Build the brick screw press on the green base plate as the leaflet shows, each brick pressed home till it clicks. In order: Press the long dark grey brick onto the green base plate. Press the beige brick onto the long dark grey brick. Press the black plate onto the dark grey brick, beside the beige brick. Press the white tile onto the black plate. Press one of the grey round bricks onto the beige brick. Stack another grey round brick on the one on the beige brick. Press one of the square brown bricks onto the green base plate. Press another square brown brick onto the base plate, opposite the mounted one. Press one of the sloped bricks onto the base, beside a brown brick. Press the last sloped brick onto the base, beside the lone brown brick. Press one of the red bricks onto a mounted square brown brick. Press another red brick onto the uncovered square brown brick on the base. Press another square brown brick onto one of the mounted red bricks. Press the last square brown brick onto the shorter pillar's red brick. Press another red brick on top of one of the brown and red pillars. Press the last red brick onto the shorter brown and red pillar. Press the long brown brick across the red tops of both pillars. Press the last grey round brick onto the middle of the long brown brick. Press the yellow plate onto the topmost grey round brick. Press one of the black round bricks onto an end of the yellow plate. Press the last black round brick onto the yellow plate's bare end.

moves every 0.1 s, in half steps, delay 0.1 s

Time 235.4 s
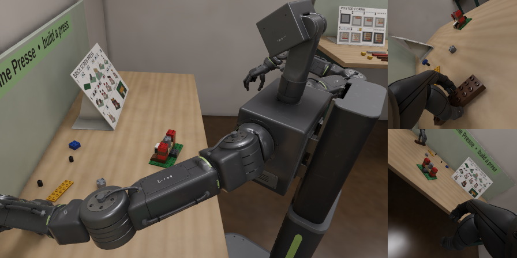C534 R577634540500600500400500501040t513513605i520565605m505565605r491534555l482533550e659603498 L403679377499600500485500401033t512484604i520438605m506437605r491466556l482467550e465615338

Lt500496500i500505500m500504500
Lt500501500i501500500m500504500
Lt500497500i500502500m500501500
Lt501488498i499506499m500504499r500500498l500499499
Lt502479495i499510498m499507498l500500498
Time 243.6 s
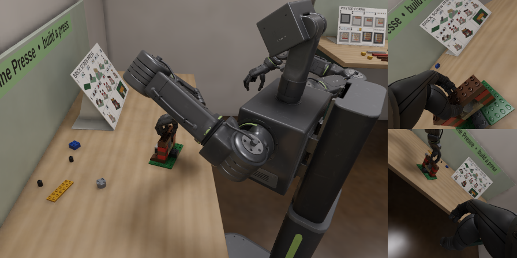C534 R577634540500600500400500501040t513513605i520565605m505565605r491534555l482533550e659603498 L483658472499600500597501475026t512481604i520442606m505442605r492464547l482465543e474571413

L500520497
L500524497
L500524497
hold
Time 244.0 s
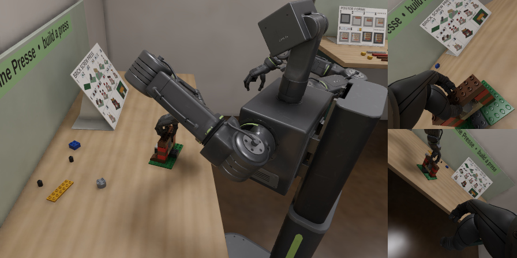C534 R577634540500600500400500501040t513513605i520565605m505565605r491534555l482533550e659603498 L483659472499600501597501475026t512480604i520442606m505442604r492464547l482465543e474571414

hold
hold
L500508497t502483496i499509498m500507498
L500500497t501494499i500503499m500503499
L500498497t500501500i500499500m500499500
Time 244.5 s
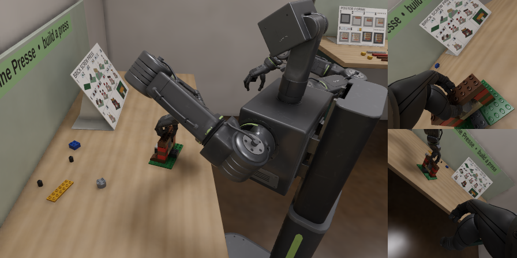C534 R577634540500600500400500501040t513513605i520565605m505565605r491534555l482533550e659603499 L483659472499600500597501475026t512481604i520442606m505442604r492464547l482465543e474572414

Lt500501500i500499500
Lt500501500i500498500m500498500
L500496497t500502500i500498500m500498500
L500484497t500505500i500494500m500495500r500501501l500501501
L501470501t500504500m500495501l500500502
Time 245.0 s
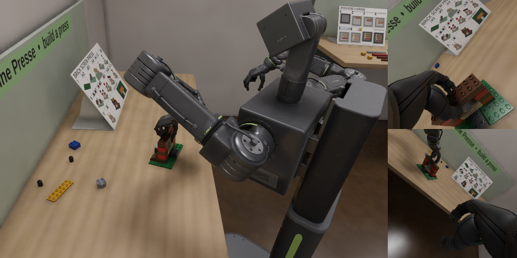C534 R577634540500600500400500501040t513513605i520565605m505565605r491534555l482533550e659603498 L483659472499600500597500475032t512484604i520440605m505439604r492464547l482465543e474572413

L510466526m500497501r500502505l500501503
L518470551499500499500t501500500r500501504l501503504e525496531
L517482549l501502504e525500534
L511490530r500500502l500500502
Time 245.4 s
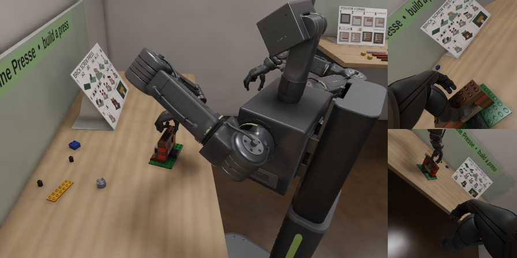C534 R577634540500600500400500501040t513513605i520565605m505565605r491534555l482533550e659603498 L484655475500600500597500476040t512487604i520434606m505435605r492466551l482466546e475570414

Ll500500502
Lr500500502
hold
Lr500500502l500500501
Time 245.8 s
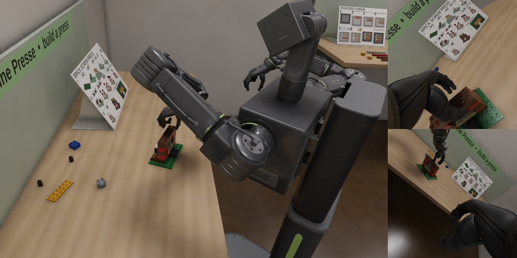C534 R577634540500600500400500501040t513513605i520565605m505565605r491534555l482533550e659603498 L485654479500600499597500475040t513487604i520434606m505435605r492466553l482467549e477570417

L501500499t500495500i500506500m500505500
hold
Li500506500m500505500
Lt500496500i499506500m500505500
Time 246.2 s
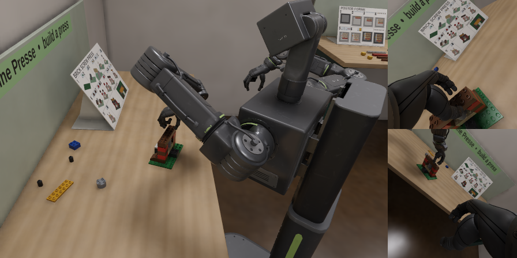C534 R577634540500600500400500501040t513513605i520565605m505565605r491534555l482533550e659603498 L486654480500600499597500475031t513483604i520440606m505439605r492466555l482467550e477570417

Li500506500m500505500
Lt500496500i500506500m500505500
Lt500496500i500506500m500505500
Lt500496500i500506500m500505500
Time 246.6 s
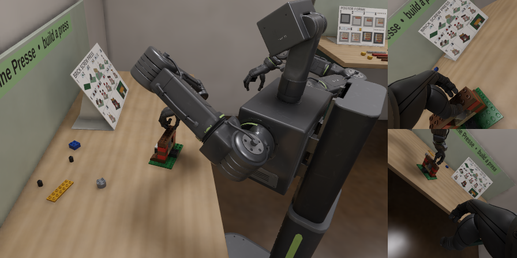C534 R577634540500600500400500501040t513513605i520565605m505565605r491534555l482533550e659603498 L486654480500600499597500475020t513479604i520447606m505445605r492466555l482467550e477570417

Lt500496500i500506500m500505500
Lt500496500i500506500m500505500
Lt500496500i500507500m500505500
Lt500496500m500505500
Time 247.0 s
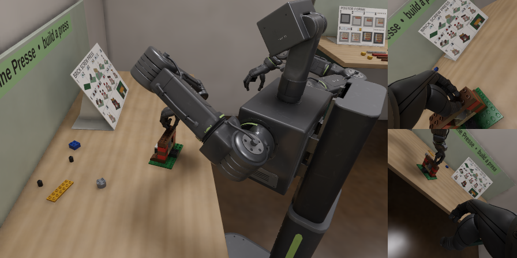C534 R577634540500600500400500501040t513513605i520565605m505565605r491534555l482533550e659603498 L486654480500600499597500475009t513474604i520454606m505452605r492466555l482467550e477570417

Lt500496500m500505500
Lt500495500m500504500
L500502497t499495500m500503500
L500508497t499495500
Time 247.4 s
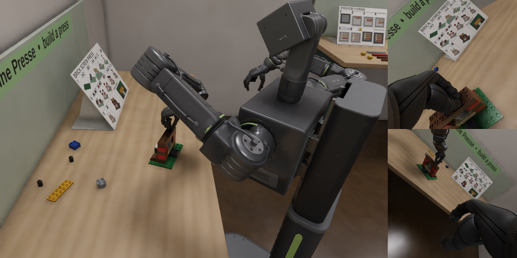C534 R577634540500600500400500501040t513513605i520565605m505565605r491534555l482533550e659603498 L486654480500600499597500475000t513469604i520458605m505457605r492466555l482467550e477570417

L500512497t500495500
L500516497t501496499i499502500m500502499
L500520497t502486494i498506497m499507496r500500499l501500499
L499526499t502482492i497508496m499509495r500500497l501500498
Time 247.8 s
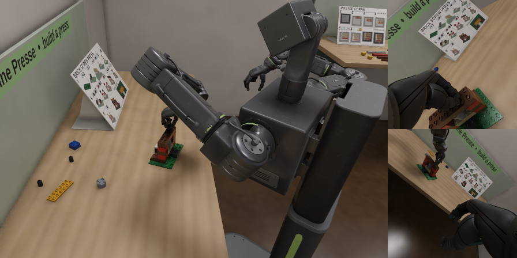C534 R577634540500600500400500501040t513513605i520565605m505565605r491534555l482533550e659603498 L486654480500600500597500475000t512466605i520459605m505458605r492466555l482467550e477570417

L496528498t504473486i496512494m498513492
L495530497t505472485i496513493m498514492r500500498l501500498
L495532497r500500498l501500498
Lr500500498
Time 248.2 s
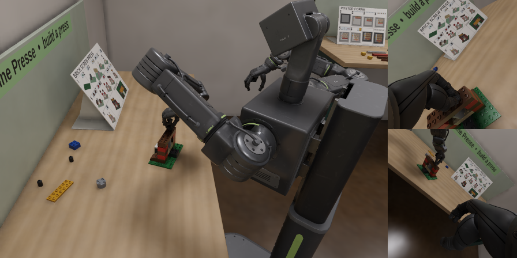C534 R578634539499600500400499501040t513513605i520565605m505565605r491534555l482533550e659603498 L486655480500600500597500475000t511463603i519463604m506459605r492466552l483467548e477571418

L493522495t505477488i496511495m498514492r500500498l500500498
L499504493r500500498l500500498
L499492493t505477487r499500498
L500484494l500499499
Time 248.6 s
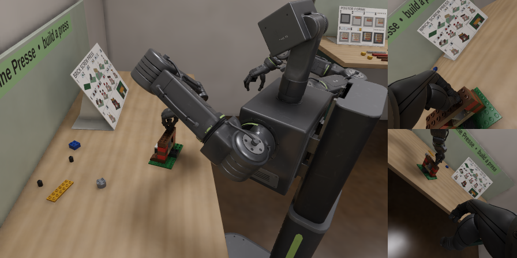C534 R577634540500600500400500501040t513513605i520565605m505565605r491534555l482533550e659603498 L486656480500600500597500475000t512462603i519465603m505461604r492466549l483467545e477572418

L495480480t504481491i497507496m499510494r500499499l500499499
L489482451t502491496i499502499m499504497e488474465
L482490425t502490496r500499500l500499500
L478498409t502488495i498504498m500506496r499499501
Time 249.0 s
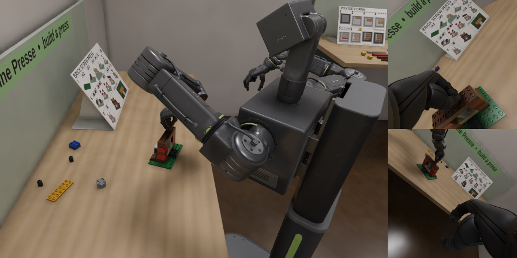C534 R577634540500600500400500501040t513513605i520565605m505565605r491534555l482533550e659603498 L484653476500600500597500475000t512461603i520462604m504460605r492465548l482466544e476570415

L481506421t503482491i497508496m500509494
L487514450t504481491m500510494r500499500
L494518476t502486494i497505498m499508496
L499518490t501491496i497503499m499506497r500499498l500500499
